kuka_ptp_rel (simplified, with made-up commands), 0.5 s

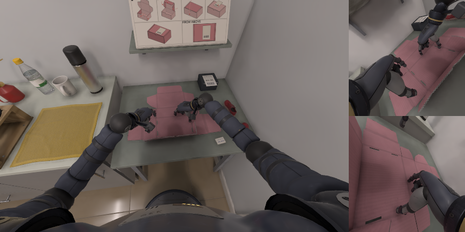R joints 36 18 -41 71 55 -59 -35, 584 -78 15, 1 0 -100, 52 85 0, 59, tips 15 -4 124, 15 96 125, 6 44 74, -10 40 66, -21 39 59. L joints 14 27 -33 118 20 -69 27, 490 93 112, 10 -16 -98, -94 31 -14, 53, tips 15 0 124, 15 -93 125, 6 -44 74, -10 -40 66, -21 -39 59. Torso joints 769. Base. Head -3 54. Camera 118 -3 671, 59 -3 -81, -5 -100 0

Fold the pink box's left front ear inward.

R: PTP_REL {A1 0.05, A2 -0.05, A3 0.01, A4 -0.16, A5 0.05, A6 0.01, A7 -0.10}
R: GRIP(42.0)
R: SET_thumb({thumb_x 0.4, thumb_y 1.8, thumb_z -0.3})
R: SET_index({index_x -0.1, index_y -2.7, index_z 0.1})
R: SET_middle({middle_x 0.0, middle_y 0.1, middle_z -3.8})
R: SET_ring({ring_x 0.1, ring_y -0.1, ring_z -3.8})
R: SET_little({little_x -0.1, little_y 0.1, little_z -3.4})
L: PTP_REL {A1 -15.77, A2 -0.14, A3 2.57, A4 10.19, A5 -20.29, A6 3.05, A7 11.27}
